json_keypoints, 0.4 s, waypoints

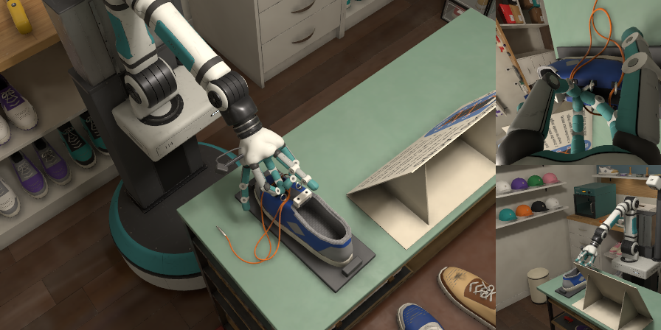R 604 -3 113, 71 -5 -70, -31 87 -38, 2, tips 0 -8 134, 94 -30 143, 7 8 134, -6 7 134, -100 -32 140. Base. Camera 1087 -420 1114, -48 33 -81, 66 75 -8
{"arm": {"points": [519.1, 2.7, 197.4, 607.9, -13.0, 117.4, 601.1, 6.1, 109.2], "thumb": [0.0, -7.8, 134.0], "index": [94.0, -30.0, 142.9], "middle": [6.9, 7.5, 134.4], "ring": [-5.8, 6.6, 133.7], "little": [-100.0, -32.4, 140.0]}, "base": [0.0, 0.0, 0.000]}

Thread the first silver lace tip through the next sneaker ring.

{"arm": {"points": [523.2, 4.2, 196.2, 604.8, -15.8, 110.0, 599.1, 1.9, 102.7], "thumb": [0.0, -2.4, 130.0], "index": [93.7, -29.8, 143.0], "middle": [2.8, 2.9, 130.4], "ring": [-2.9, 3.7, 130.5], "little": [-101.8, -33.0, 138.3]}, "base": [0.0, 0.1, 0.000]}
